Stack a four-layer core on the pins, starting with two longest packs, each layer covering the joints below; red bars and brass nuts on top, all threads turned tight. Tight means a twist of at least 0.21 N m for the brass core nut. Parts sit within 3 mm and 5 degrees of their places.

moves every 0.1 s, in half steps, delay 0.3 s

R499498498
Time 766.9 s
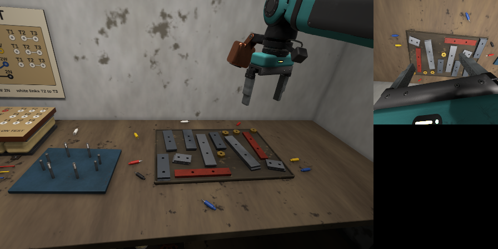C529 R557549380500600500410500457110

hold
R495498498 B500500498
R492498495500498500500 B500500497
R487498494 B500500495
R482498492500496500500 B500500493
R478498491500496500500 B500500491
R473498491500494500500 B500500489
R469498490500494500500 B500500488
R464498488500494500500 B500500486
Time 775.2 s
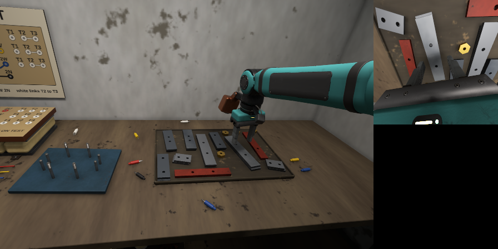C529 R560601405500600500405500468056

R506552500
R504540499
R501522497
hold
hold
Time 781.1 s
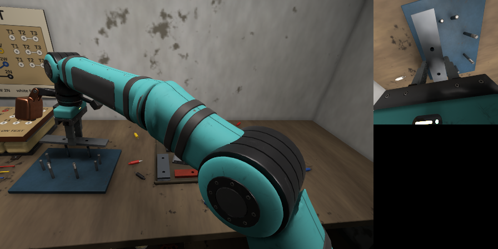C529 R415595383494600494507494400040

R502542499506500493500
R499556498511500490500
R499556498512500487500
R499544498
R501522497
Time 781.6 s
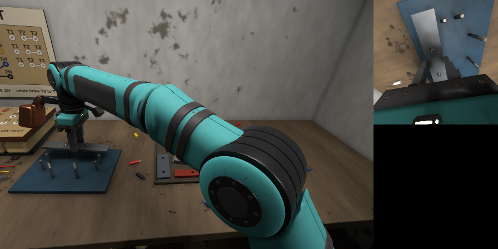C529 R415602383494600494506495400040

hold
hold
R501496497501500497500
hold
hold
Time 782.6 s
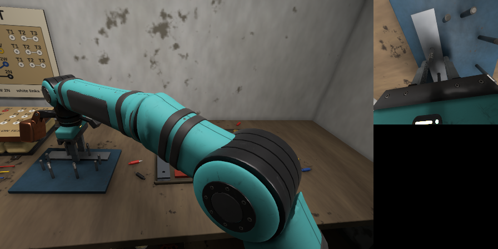C529 R415611383500600500506500400040

R501490497
R501480497
R501456497
R504424499
R522404503500508500500
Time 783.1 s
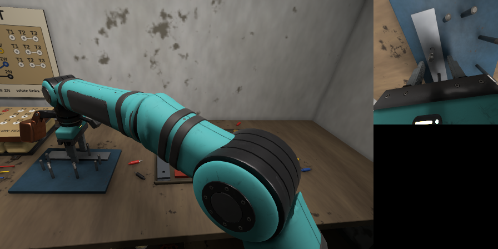C529 R415611383500600500506500400056

R556400507500520500500
R590418514500534500500
R618446519500544500500
R630472523500550500500
R634490523500552500500
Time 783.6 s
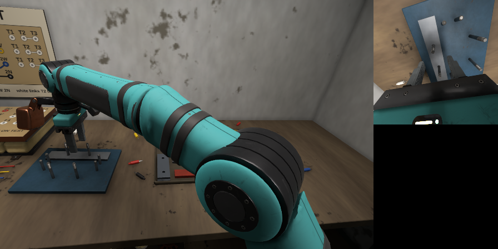C529 R417598384500600500503500400056

R637498525500554500500
R638502522502554499500
R638502522502554499500
R639502524502552499500
R639502524500552500489
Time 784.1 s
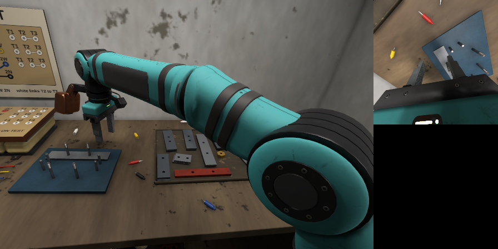C529 R441592389499600499471499404056

R639502524500552500500
R638502522500552500500
R636502523500552500500
R636504523500552500500
R637502525501552497500
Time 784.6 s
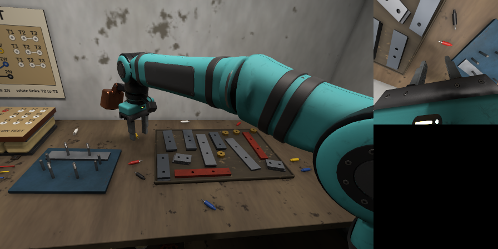C529 R467593394499600500439499421045

R639502524501554497500
R639502524501554497500
R638506522500554500500
R636508523500552500500
R627518522500548500500
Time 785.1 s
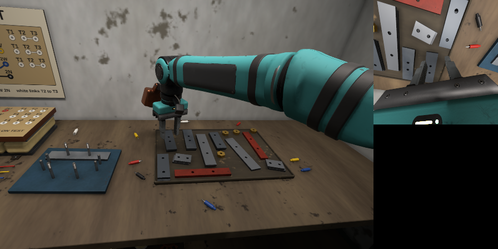C529 R494594399500600500415499447045

R613530518502542499500
R586538513502532499500
R556540507501520497500
R527530503
R511516500499504498500
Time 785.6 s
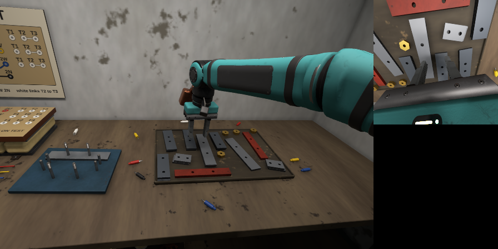C529 R519597404499600500402499479045

R504504499500502500500
hold
hold
hold
R502498499
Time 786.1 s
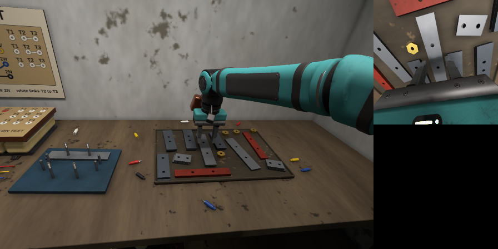C529 R526603405500600500401500488045

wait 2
R501504497
R501514497
R501528497
R502538499
R502536499
R502528499
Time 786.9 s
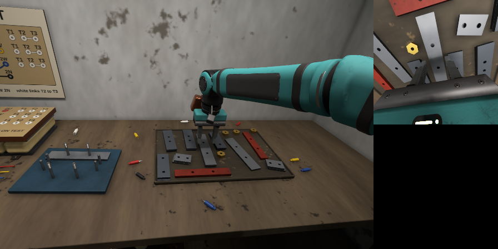C529 R526604405500600500401500488045

R501516497
hold
hold
R501498497500498500460
R502496499500498500460
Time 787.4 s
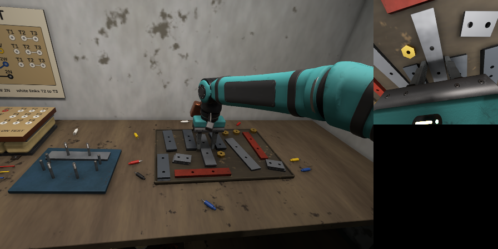C529 R526611405500600500401500488045

R502496499500500500460
R502496499500500500490
R501494497500500500490
R501486497500500500490
R501472497
R499440496500498500500
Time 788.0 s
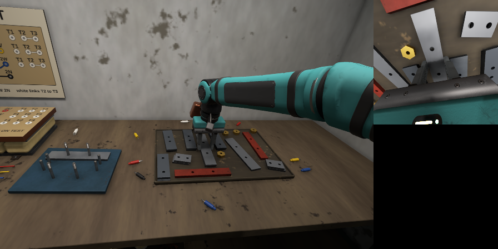C529 R526611405500600500401500488040

R491410493502496499500
R466392483502486499500
R436392470502474499500
R405416456502462499500
R385446448502454499500
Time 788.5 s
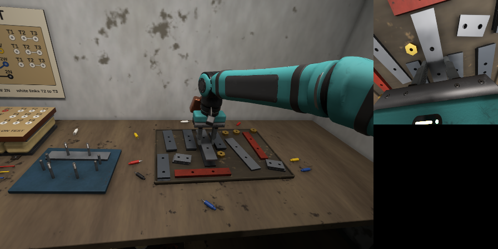C529 R525603405500600500401500486040

R375472443503450501500
R371486443503448501500
R368492442503448501500
R368494442504448501500
R368496442503448501500
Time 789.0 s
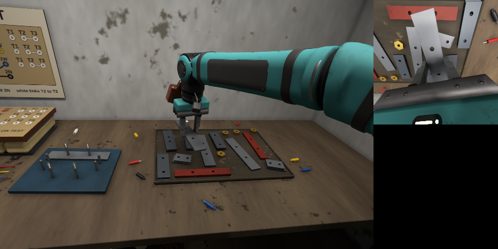C529 R506591396501600501408501461040

R368496442503448501500
R368494442503448501500
R368494442503448501500
R367494440503448501500
R368496442503448501500
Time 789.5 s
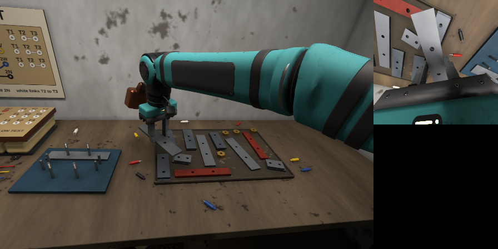C529 R480590386500600504427502431040

R367496440503448501500
R368496442503448503500
R367496440501448504500
R368496442501448504500
R367496440501448504500
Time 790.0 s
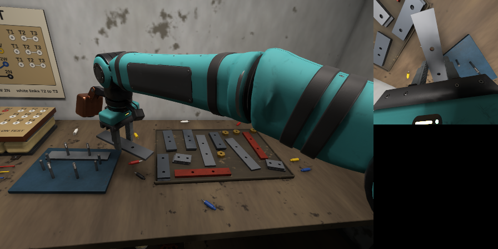C529 R454590374498600505456504410040

R368496442503448501500
R380502446503454501500
R398508454501460502500
R428516467501472502500
R456518480501482502500
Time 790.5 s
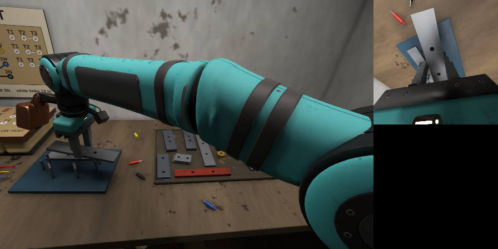C529 R429590363495600505489505401040

R481512490501492502500
hold
hold
hold
hold
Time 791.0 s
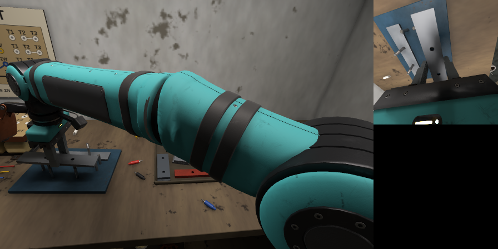C529 R416594358493600505506505400040

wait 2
R502496499
R502500499
R502508499
R501518497
R503522497
R504524494
R504524494
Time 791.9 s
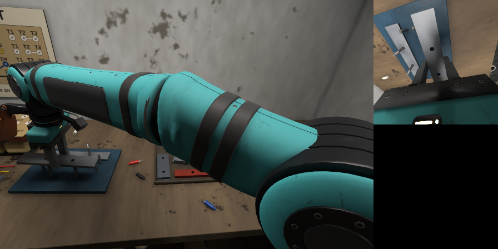C529 R416595358493600505506505400040

R502528495499500498500
R501544496495500493500
R501558496491500486500
R499558496491500486500
R499544496492500490500
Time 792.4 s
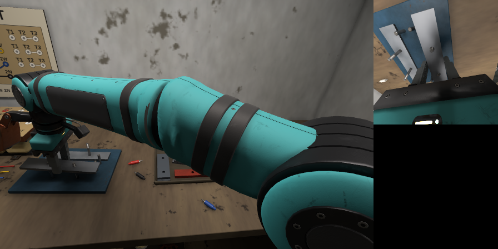C529 R417600358492600505505506400040

R501522496
R501508496497500499500
hold
hold
hold
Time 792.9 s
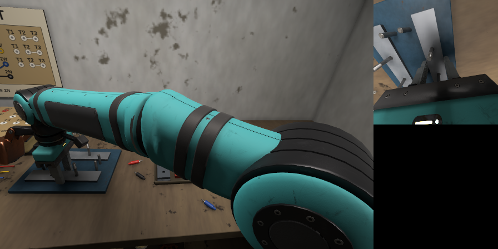C529 R416611358500600501506501400040

R501500496498500501516
hold
hold
hold
R502490499
R502482499
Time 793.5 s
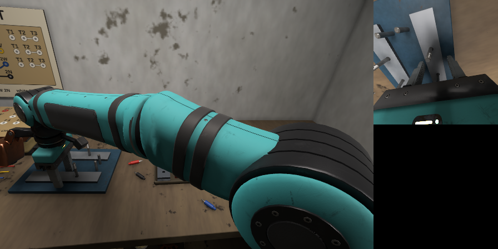C529 R416611358500600500506500400056

R502460499
R501434497
R518412502
R543400512500502500500
R578412522500504500500
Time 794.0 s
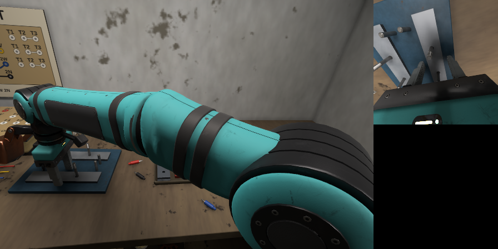C529 R416609358500600500506500400056

R606438534500506500500
R625466539500508500500
R635488542500508500500
R637498544500508500500
R640502545502508499500
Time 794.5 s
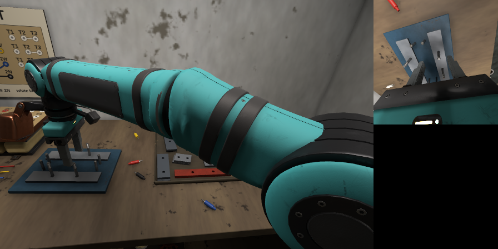C529 R427593362500600500504500400056

R639504543502508499500
R639504543502508499500
R639504543499508498500
R640504545499508498500
R640504545499508498500
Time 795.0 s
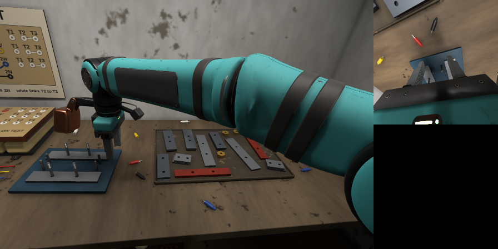C529 R454593371499600500498500400056

R640504545
R639506543500506500500
R639512543502508499500
R628522541
R610534534502506499500
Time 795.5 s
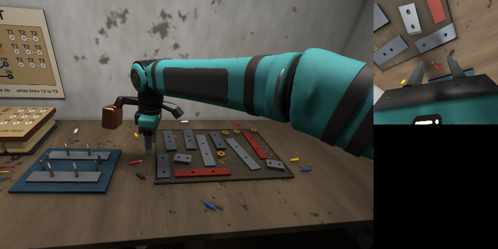C529 R481595380500600499493499400056

R583540523500504500500
R550538516
R525528506
hold
hold
